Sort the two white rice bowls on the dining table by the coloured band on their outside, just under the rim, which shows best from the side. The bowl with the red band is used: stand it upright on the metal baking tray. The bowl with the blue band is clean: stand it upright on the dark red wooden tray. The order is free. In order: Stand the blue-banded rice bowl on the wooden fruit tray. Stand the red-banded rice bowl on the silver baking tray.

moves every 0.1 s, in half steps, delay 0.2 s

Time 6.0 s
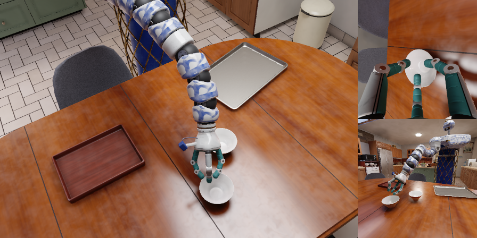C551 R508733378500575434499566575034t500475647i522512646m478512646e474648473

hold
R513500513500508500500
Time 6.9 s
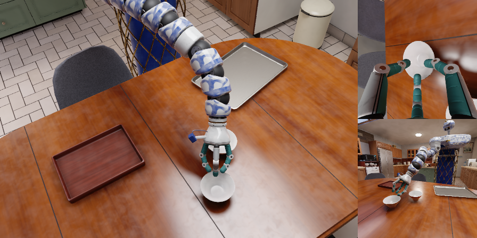C551 R515735386490575435511566574034t500475647i522513646m478512646e484655479

R501570492
R496564483t500506500i496498500m504498500
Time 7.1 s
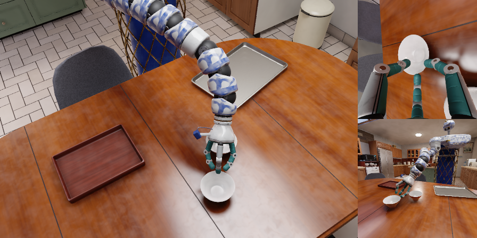C551 R518739388487575435515566573034t500475647i521512646m478512646e486660479

R494550481t500506500i496497500m504497500
R496538485t500506500i496497500m504497500
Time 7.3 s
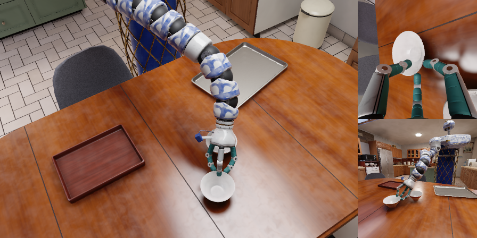C551 R517745387486575435516566573026t500480647i519511646m481511646e487664478

R499524492t500506500i496497500m504497500
Rt500506500i496498500m504498500
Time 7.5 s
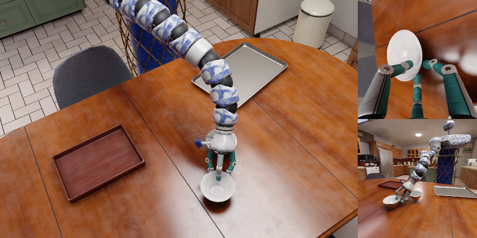C551 R517749385486575435516566573020t500483647i517510647m483510647e488667477

Rt500506500i496498500m504498500
Ri496498500m505498500
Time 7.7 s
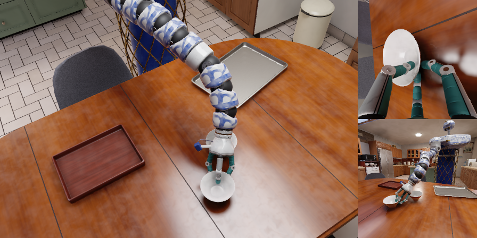C551 R517752385486575435516566573014t500487647i514508647m486508647e488669477

Rt500500499i495498500m505498500
Ri495497500m505497500
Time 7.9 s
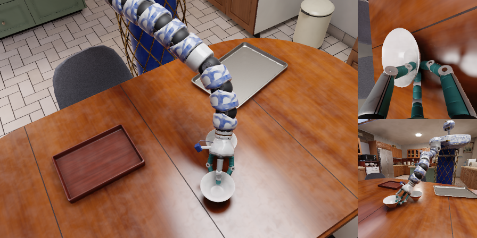C551 R517752384486575435516566573009t500490648i512507647m488507647e488669477

Ri495497500m505497500
Ri495497500m500499500
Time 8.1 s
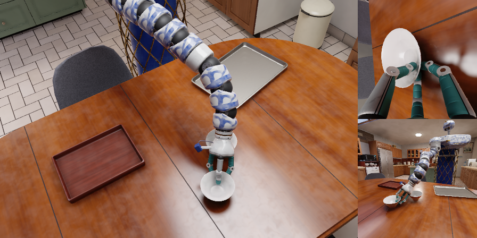C551 R517752384486575435516566573006t500489647i509506647m490506647e488669477

Rt500507497i493496495m507495495
Rt500519490i480488484m521487484
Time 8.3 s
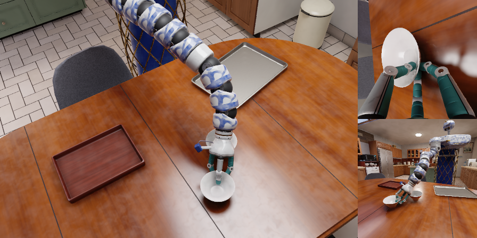C551 R517752384486575435516566573004t500488647i507504647m492505648e488669477

R500486502t500528481i471482471m532481470
R500468502t500529479i469481469m534480467e494486499
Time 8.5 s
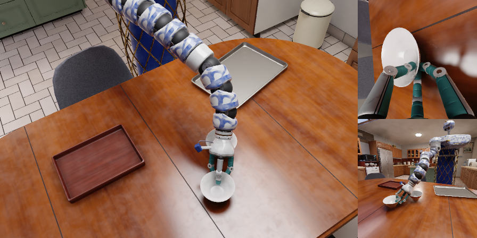C551 R517752384486575435516566573001t500489647i505504646m493504647e488669476

R492442501500504500500t500528480i469481469
R480418502500510500500t500527481
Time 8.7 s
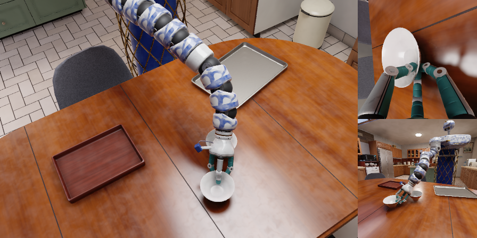C551 R517751384486575435516566573000t500491646i504503645m494504646e488668476

R453412503498520500500
R417430501500532500500
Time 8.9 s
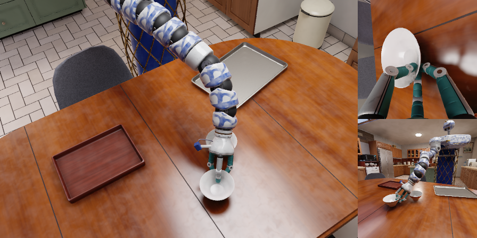C551 R516747384486575435517566573000t500491646i504504645m494504646e487664477

R391454504500542500500
R377474505500548500500
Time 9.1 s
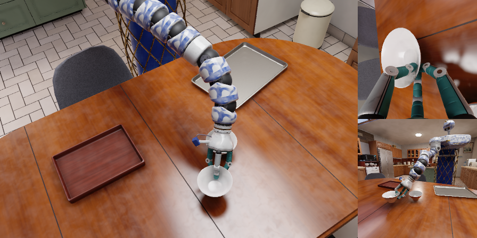C551 R512740384482575436521566572000t500491646i504504645m494504646e485659477

R370488512500550502500
R368494516500552502500
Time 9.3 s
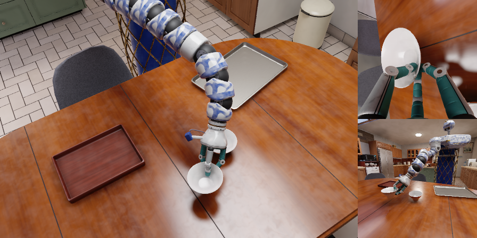C551 R503736384475575439529566569000t500491646i504504645m494504646e481657476

R367496520500554502500
R371496524500554502500
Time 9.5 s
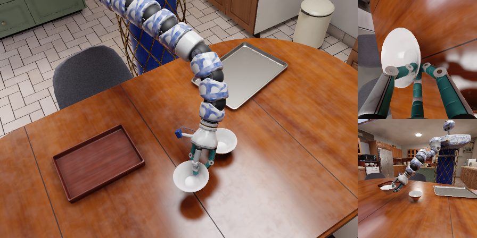C551 R492736385467575443538566565000t500491646i504504645m494504646e478657475

R372496530500552502500
R374496535498552502500
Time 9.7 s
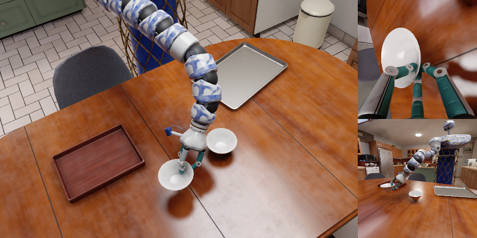C551 R481736387459575448547566559000t500491646i504504645m494504646e474658474

R375496541500552502500
R377496543500554500500
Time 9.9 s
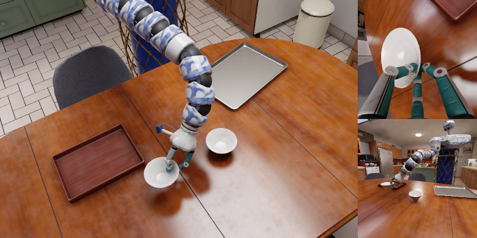C551 R471736389452575455555566551000t500491646i504504645m494504646e470658473

R378498547500554500500e451560503
R380498551500554502500e455562507
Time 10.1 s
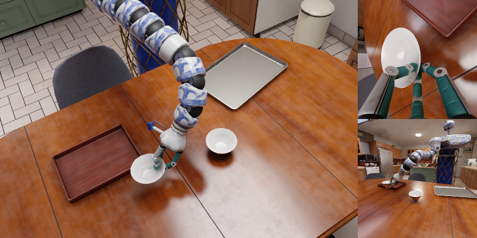C551 R461736392446575461562566543000t500491646i504504645m494504646e466659473

R379500557500556502500e455560505
R373500563500558502500e452548501
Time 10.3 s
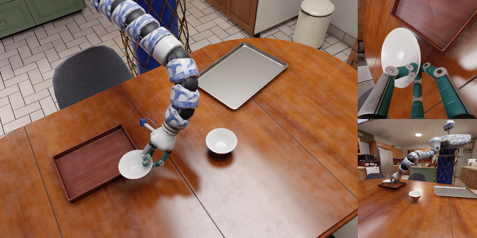C551 R452736395442575469567566535000t500491646i504504645m494504646e462663473

R383498562500554502500e452532495
R388500564502552502500e454528497
